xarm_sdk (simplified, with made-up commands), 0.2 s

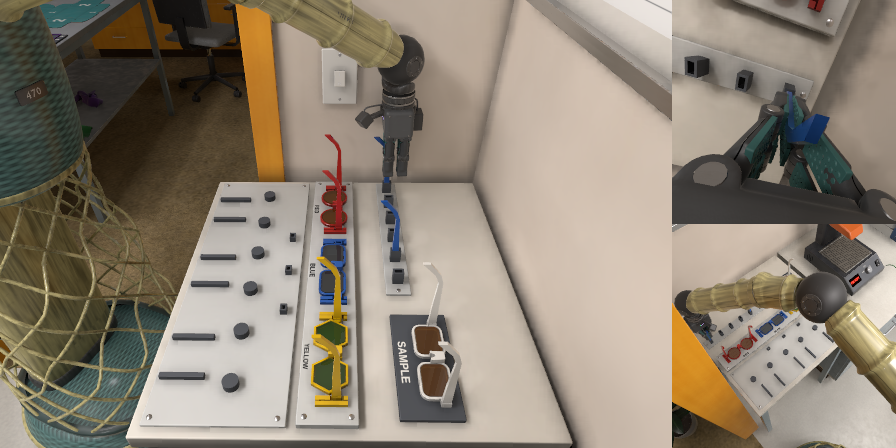R 827 269 64, 3 1 -100, -33 94 0, 4. Base. Camera 990 -554 592, -26 72 -64, 94 34 0
arm.set_servo_cartesian([826.8, 269.2, 63.7, -179.9, 2.0, -160.5])
arm.set_gripper_position(29)
base.move(0.0, 0.0, 0.0)

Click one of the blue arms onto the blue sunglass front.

arm.set_servo_cartesian([828.2, 270.2, 77.2, -180.0, 2.0, -160.5])
arm.set_gripper_position(0)
